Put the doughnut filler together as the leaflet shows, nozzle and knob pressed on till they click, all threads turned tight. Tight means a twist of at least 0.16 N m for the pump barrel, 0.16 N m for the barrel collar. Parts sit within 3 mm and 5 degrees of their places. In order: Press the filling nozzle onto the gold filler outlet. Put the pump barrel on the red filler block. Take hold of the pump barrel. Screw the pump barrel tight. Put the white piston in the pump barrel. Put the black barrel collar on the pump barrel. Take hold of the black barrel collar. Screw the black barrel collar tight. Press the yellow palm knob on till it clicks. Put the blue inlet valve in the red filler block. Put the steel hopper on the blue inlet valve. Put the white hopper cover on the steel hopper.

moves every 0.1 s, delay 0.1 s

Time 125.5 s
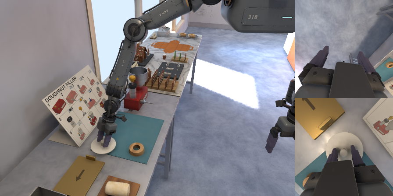C533 R445702453472593476432499574044e490569491 L620643385500600500400500505094e672607455

R500500501500500500460
R500500500500500500473
hold
hold
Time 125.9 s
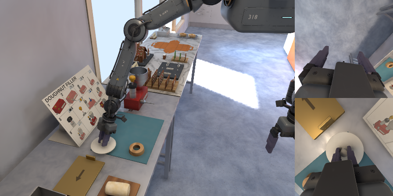C533 R445702454472593476433499574023e490569491 L620643385500600500400500505094e672607455

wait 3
R500491500
R500480501
R500465506500496500500
R504454511500492500500
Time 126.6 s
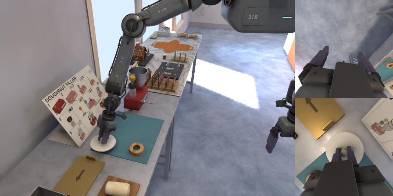C533 R445694454472593475431499572023e486559493 L620643385500600500400500505094e672607455

R507448520500485500500
R511450528500478499500
R515454536500471499500
R517458541500467499500
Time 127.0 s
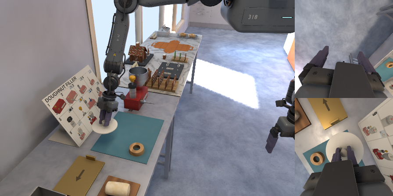C533 R451670468484593467409499542023e481534496 L620643385500600500400500505094e672607455

R519463546500466499500
R520467549500465499500e501474501
R521471552500464499500e501484503
R520475553499465500500
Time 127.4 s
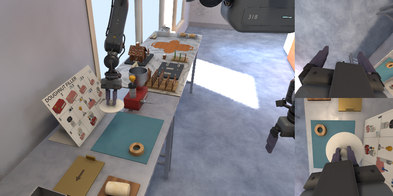C533 R459656490503593464400500490023e481522497 L620643385500600500400500505094e672606455

R521477556500465500500
R521479556500465499500
R521480557500465499500
R522482558500466500500
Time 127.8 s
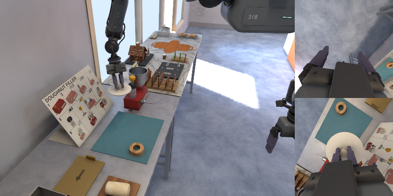C533 R468647511520593469415500447023e481522497 L620643385500600500400500505094e672606455

R521484558500466500500
R520485558500465499500
R521487559500466499500
R520488560500467500500
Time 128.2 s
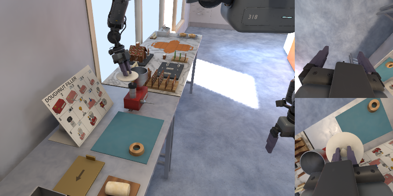C533 R477641537533593483453500412023e481526499 L620643385500600500400500505094e672606455

R520492560500470500500
R519496559500474500500
R518506555500481500500
R515514547501489500500
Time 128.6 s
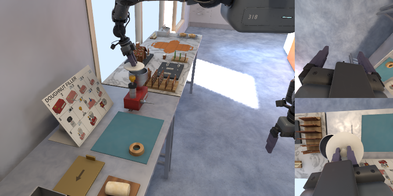C533 R485640563537593496490500400023e481535506 L620643385500600500400500505094e672606455

R510518529501495500500
R503517512
R500511503
hold
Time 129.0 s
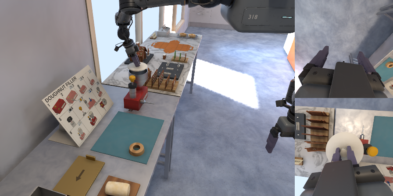C533 R488646571538593499495501400023e483543511 L620643385500600500400500505094e672606455

hold
hold
R500500500
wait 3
R501504500499500500500
